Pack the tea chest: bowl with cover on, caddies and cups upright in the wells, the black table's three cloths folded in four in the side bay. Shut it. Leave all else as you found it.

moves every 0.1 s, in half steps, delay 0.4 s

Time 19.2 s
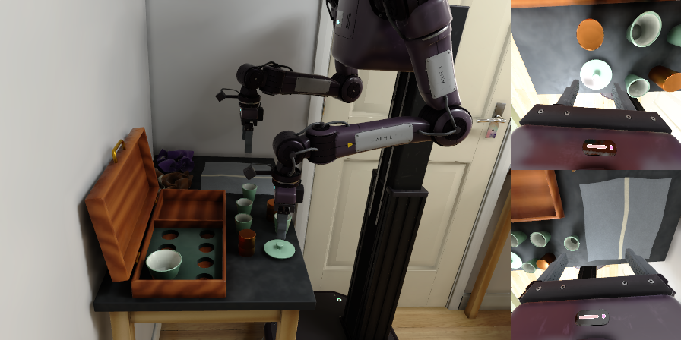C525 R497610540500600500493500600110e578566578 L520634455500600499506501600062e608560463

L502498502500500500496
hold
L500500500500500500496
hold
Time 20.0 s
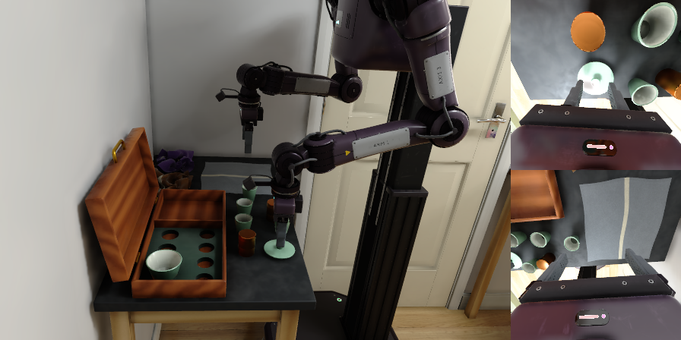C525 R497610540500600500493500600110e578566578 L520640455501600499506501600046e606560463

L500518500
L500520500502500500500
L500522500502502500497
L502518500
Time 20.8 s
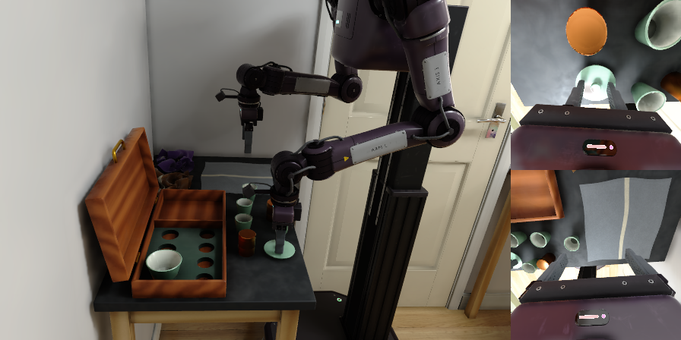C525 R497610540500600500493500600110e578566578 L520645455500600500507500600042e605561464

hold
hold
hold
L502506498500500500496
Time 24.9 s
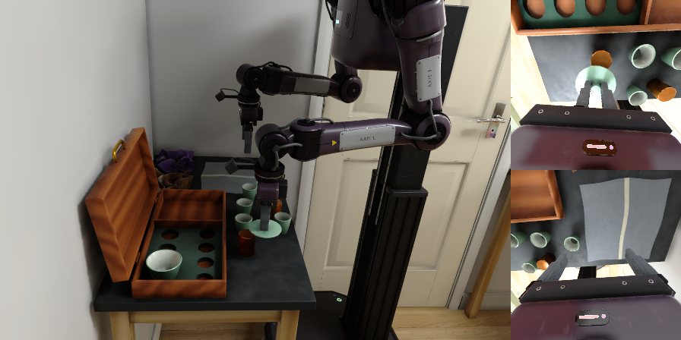C525 R496610540500600500493500600110e578566578 L507627449500600500507500600019e596564465

L442498474
L442498474
L444498474
L444498474
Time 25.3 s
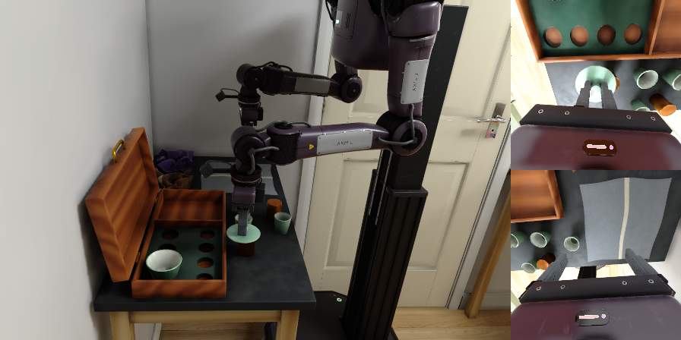C525 R497610540500600500493500600110e578566578 L494627443500600500507500600019e583567463

L443496476
L443496476
L444498474
L444498474
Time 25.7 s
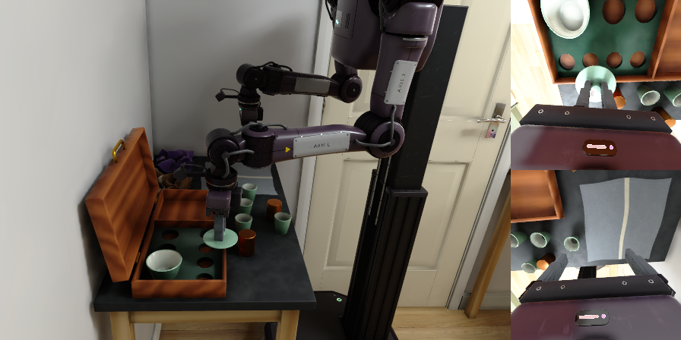C525 R497610540500600500493500600110e578566578 L481627437500600500506500600019e569567459

L443496476
L443498476
L451506479
L463514483
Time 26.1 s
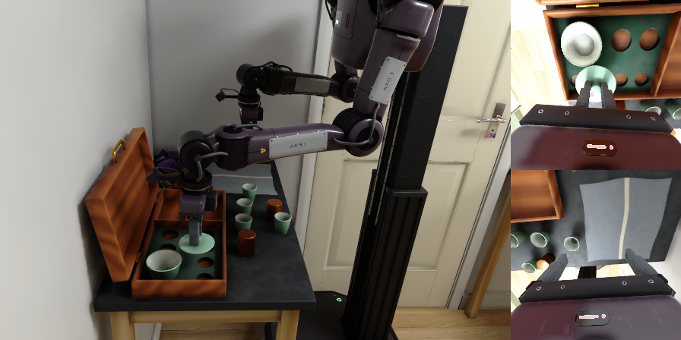C525 R497610540500600500493500600110e578566578 L468627432500600500507500600019e556565455

L483516491
L496514498
L502508502
hold
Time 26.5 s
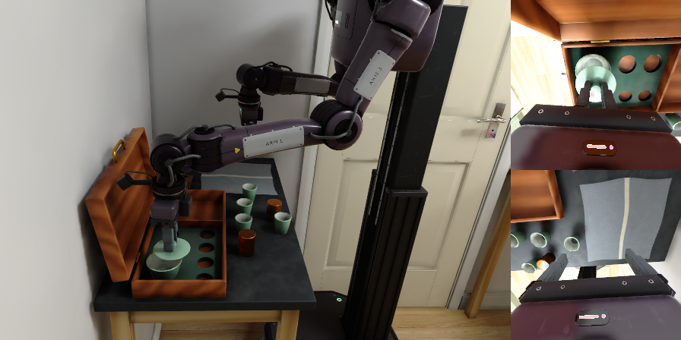C525 R497610540500600500493500600110e578566578 L456628426500600500507500600019e542560451

hold
hold
L500500504500502500500
L498502506
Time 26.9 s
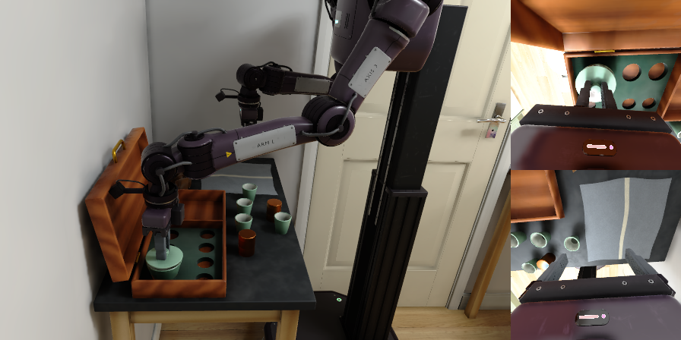C525 R497610540500600500493500600110e578566578 L453632425500600500507500600019e539558449

L500500506498500498500
L502498502
L502498500500500500500
hold
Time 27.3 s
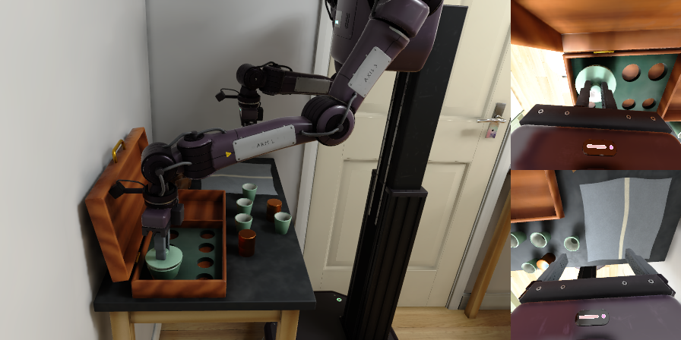C525 R497610540500600500493500600110e578566578 L453632425500600500507500600019e539558449

hold
L502500502
L502504504
L502506502
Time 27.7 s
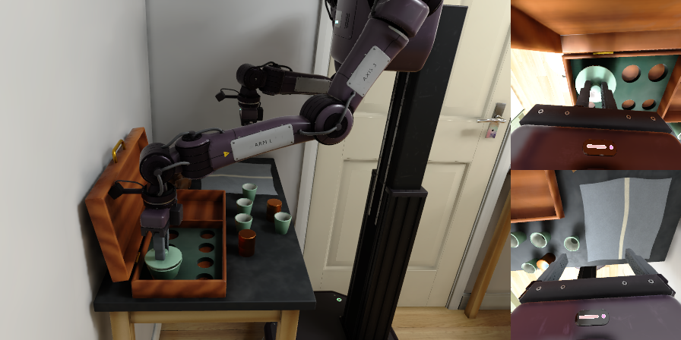C525 R497610540500600500493500600110e578566578 L452632425500600500507500600019e538557449

L502504502500500502500
L502504500
L502504502
L502498502
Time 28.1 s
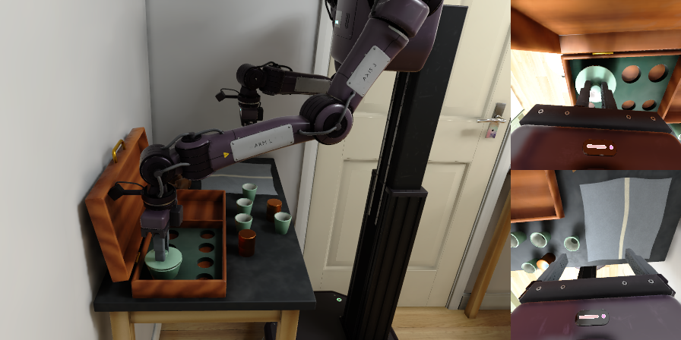C525 R497610540500600500493500600110e578566578 L452634426500600500507500600019e537557449

hold
hold
hold
hold
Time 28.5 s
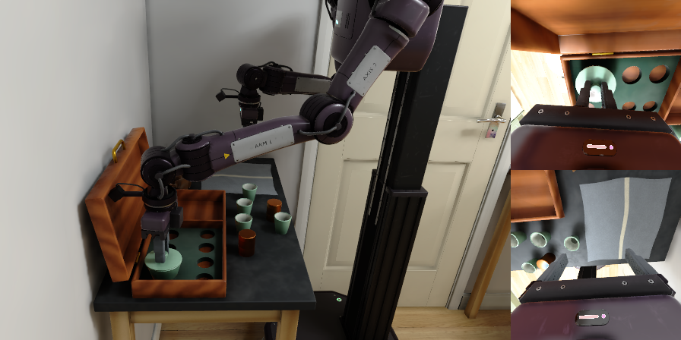C525 R497610540500600500493500600110e578566578 L452634426500600500507500600019e537557449

hold
L502498500500500500515
hold
hold
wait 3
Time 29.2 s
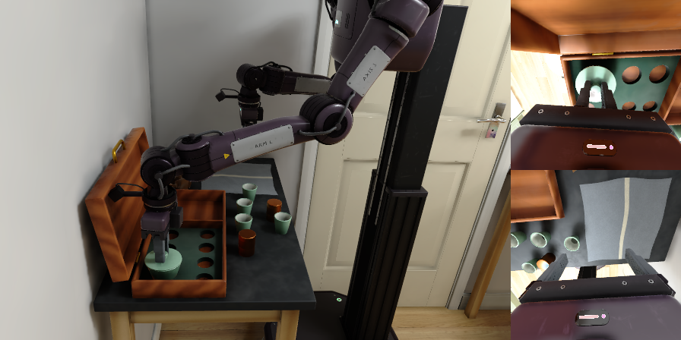C525 R497610540500600500493500600110e578566578 L452634426500600500507500600019e537557449

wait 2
L504488502
L504476502500500500503
L508462507
L517454511500500500507
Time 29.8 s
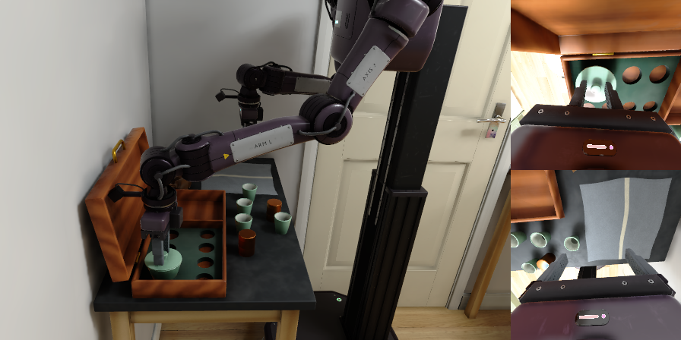C525 R497610540500600500493500600110e578566578 L452634425500600500507500600034e537557449

L537464521500502500500
L556482532500504500511
L566496537500506500500
L566500538500506500504
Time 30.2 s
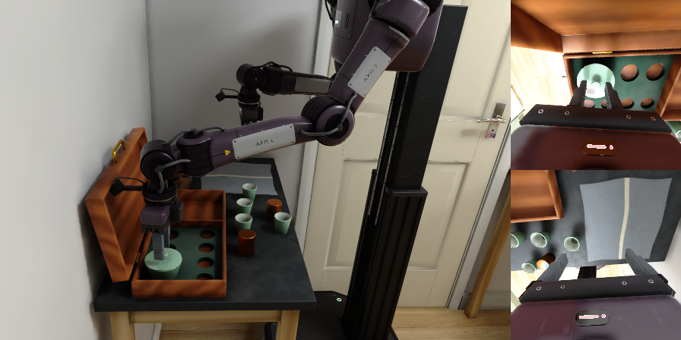C525 R497610540500600500493500600110e578566578 L453630426500600500507500600034e539558450

L564502538500504498500
L564502538500504498503
L564502536500504500500
L566502536500504500504
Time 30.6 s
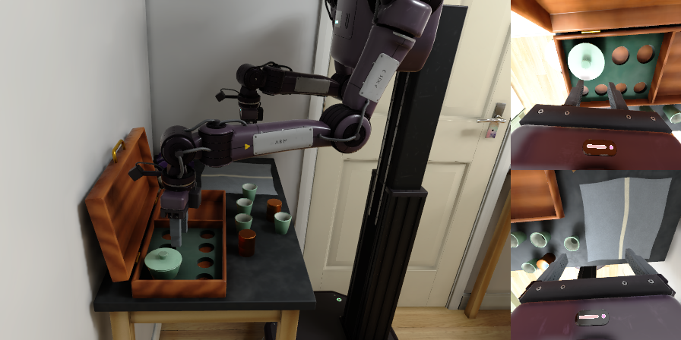C525 R497610540500600500493500600110e578566578 L461625431499600500509500600045e551564454

L566500538500506500500
L566500538500506500504
L566502537500504498500
L562504534500504498500
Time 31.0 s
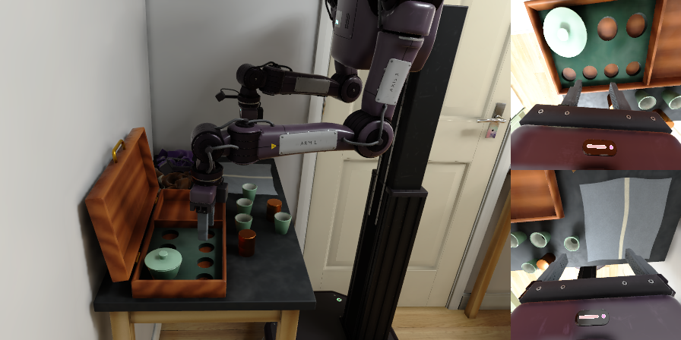C525 R497610540500600500493500600110e578566578 L476625440499600500513500599052e566567458

L550516529
L537528521500502500500
L519528511
L508522503502500500503
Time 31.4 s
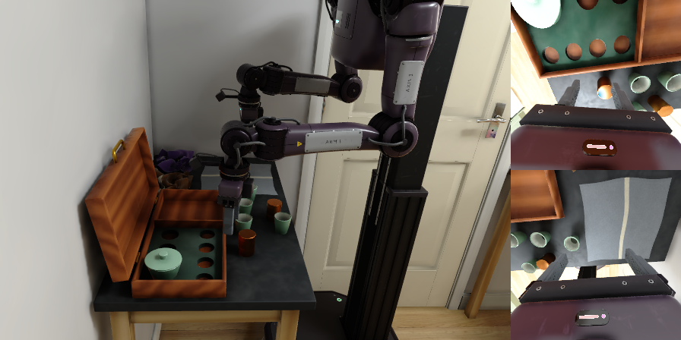C525 R497610540500600500493500600110e578566578 L491626448500600500517501599060e581567461

L502512500
hold
hold
hold
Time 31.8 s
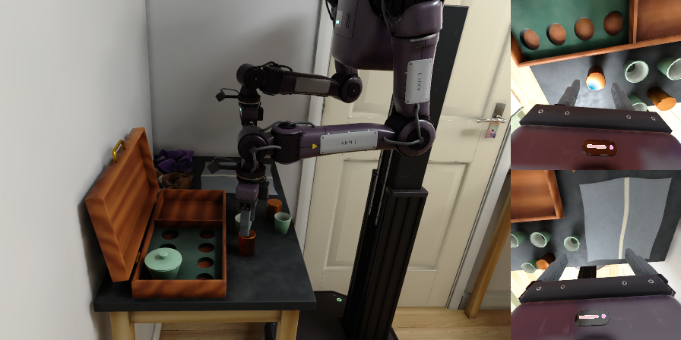C525 R497610540500600500493500600110e578566578 L499630453500600499519501598060e589566461

hold
hold
hold
hold
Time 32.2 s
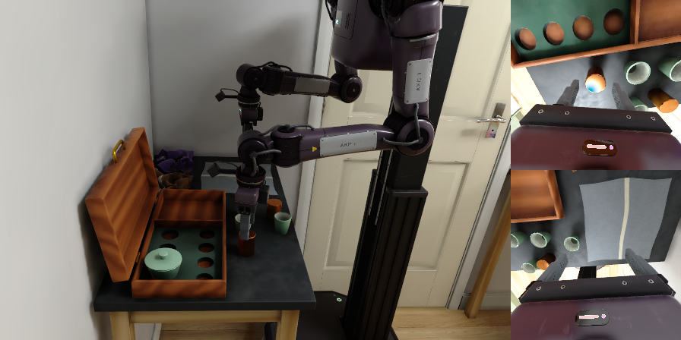C525 R497610540500600500493500600110e578566578 L499632453500600500519500598063e588566462

L500500500
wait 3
L502504500
L502508500
L502514500498502500500
L502520500498502500497
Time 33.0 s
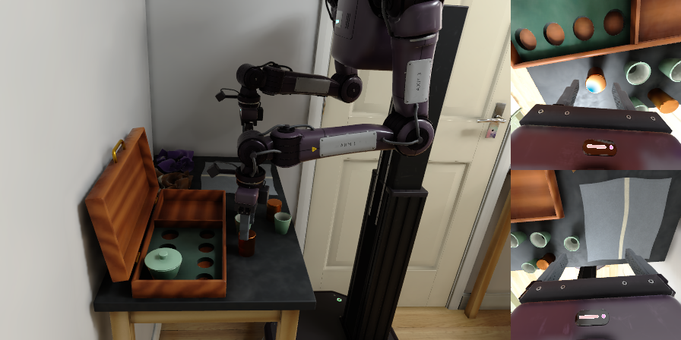C525 R497610540500600500493500600110e578566578 L499632453500600500519500598063e588566462

L502522500
L502522500
L502516500
L502510500
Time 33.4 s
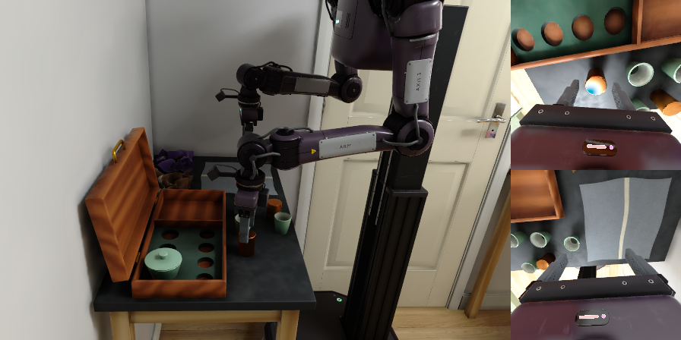C525 R497610540500600500493500600110e578566578 L499634453500600500519500598063e588566461

L502504502
hold
hold
hold
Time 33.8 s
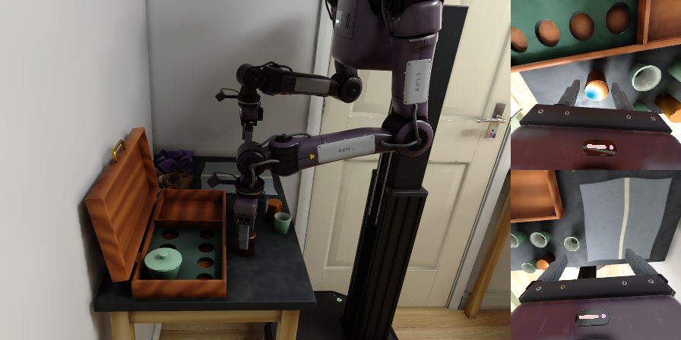C525 R497610540500600500493500600110e578566578 L499639452500600500519500598060e587566461

hold
hold
L502498500500500500496
hold
L502498500500500500496
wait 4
L502500502500500500496
hold
hold
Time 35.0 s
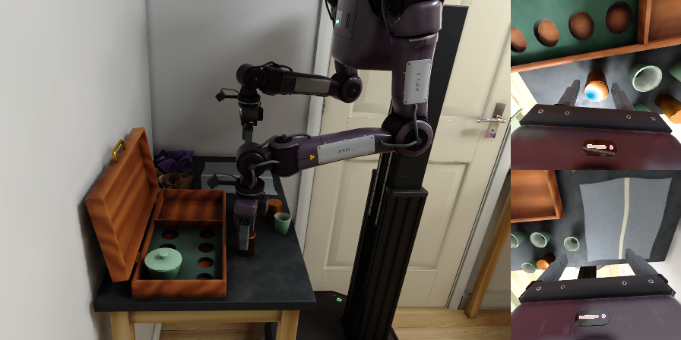C525 R497610540500600500493500600110e578566578 L499640452500600500519500598060e587566461

hold
L500498500500500500496
hold
L502498500500500500496
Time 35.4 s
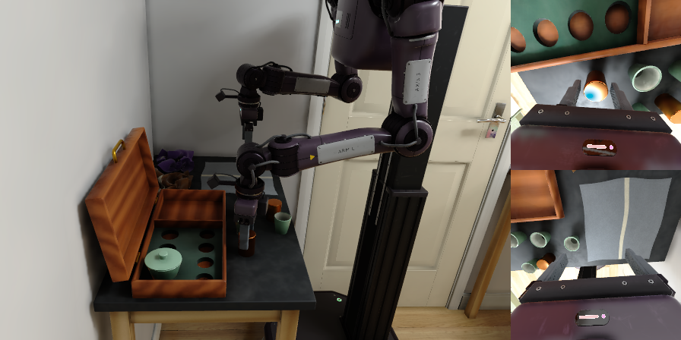C525 R497610540500600500493500600110e578566578 L499640453500600500519500598056e587566461

hold
L502500500500500500496
hold
L502500500500500500496
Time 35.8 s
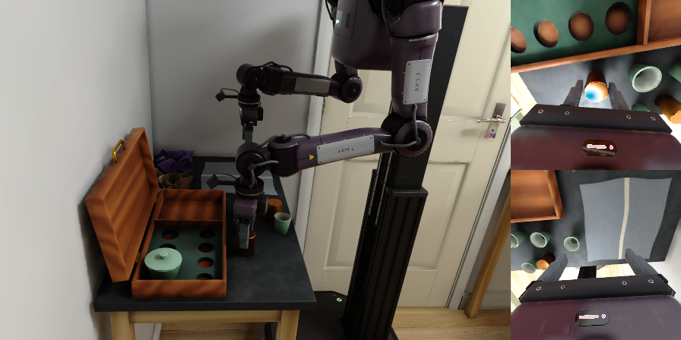C525 R497610540500600500493500600110e578566578 L498640453500600500519500598048e587566461

hold
L502500500500500500496
L502500500500500500505
hold
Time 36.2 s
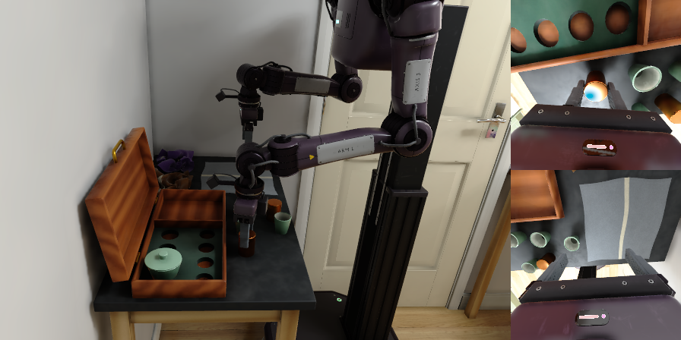C525 R497610540500600500493500600110e578566578 L498640452500600500519500598042e587566461

hold
L502492500
L502482500
L502466502
L502452502
L500444502
L494444500
L472460496
L450478493
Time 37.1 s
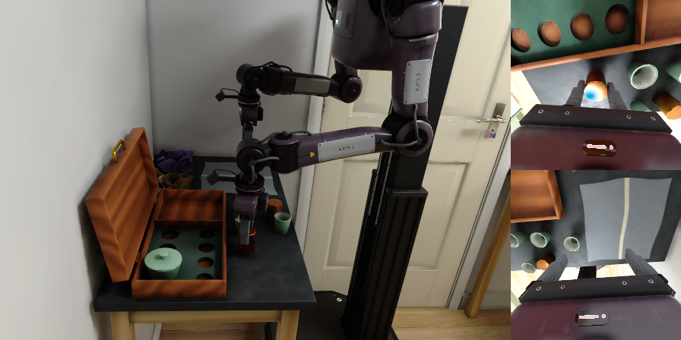C525 R496610540500600500493500600110e578566578 L498636452500600500519500598042e587566461

L440492492
L438496492
L440498492500500502500
L442498494
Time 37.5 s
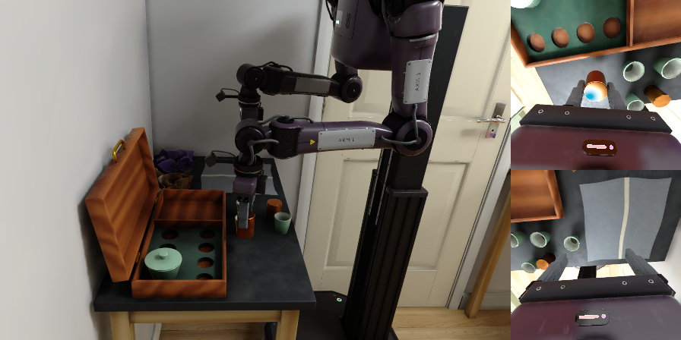C525 R497610540500600500493500600110e578566578 L496625452500600500519500598042e586567462

L442498494
L440496494
L440498492
L440498492
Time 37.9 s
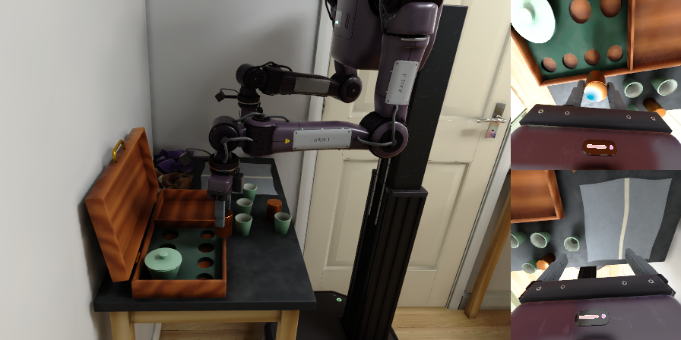C525 R496610540500600500493500600110e578566578 L482624450501600500519500598042e572568460

L440498494
L440498494
L442500492
L446506492
